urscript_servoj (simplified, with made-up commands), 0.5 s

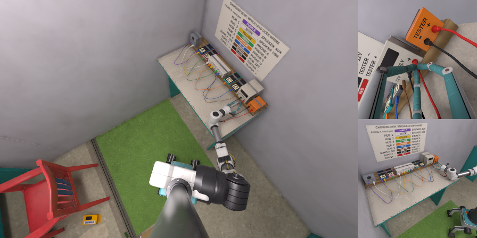R joints 18 12 -30 64 -65 -63 -79, 701 -354 58, 71 -68 -20, -15 14 -98, 0, tips 0 -7 199, 5 2 200, -4 2 200. Torso joints 488. Base. Camera 27 1 1142, 35 9 -93, 24 -97 -1
servoj([0.3081, 0.2072, -0.5268, 1.1143, -1.1413, -1.1047, -1.3707])
rq_move(255)
set_thumb([0.000, -0.007, 0.199])
set_index([0.005, 0.002, 0.200])
set_middle([-0.004, 0.002, 0.200])
set_torso([0.488])
set_base([0.000, 0.000, 0.0000])

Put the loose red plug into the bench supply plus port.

servoj([0.3235, 0.2116, -0.5227, 1.0951, -1.1351, -1.0915, -1.3668])
set_thumb([0.000, 0.001, 0.197])
set_index([-0.008, -0.004, 0.195])
set_middle([0.008, -0.005, 0.195])
set_base([0.000, 0.000, -0.0001])
